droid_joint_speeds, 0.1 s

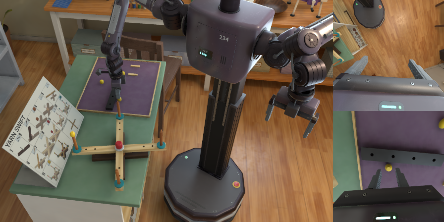R joints 70 105 -127 108 -34 -10 -41, 172 -497 882, 0 0 -100, -79 -61 0, 37. L joints 15 140 3 124 -74 51 126, 330 359 1329, 0 0 -100, 0 100 0, 110. Torso joints 891. Base. Camera 1098 418 2084, -58 -38 -72, -56 83 1

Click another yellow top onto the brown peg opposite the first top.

[0.01, -0.03, 0.01, 0.01, -0.02, -0.01, 0.03, 0.66, 0.01, 0.00, 0.00, 0.00, 0.00, 0.00, 0.00, 0.00, 0.000, 0.000, 0.000, 0.00]
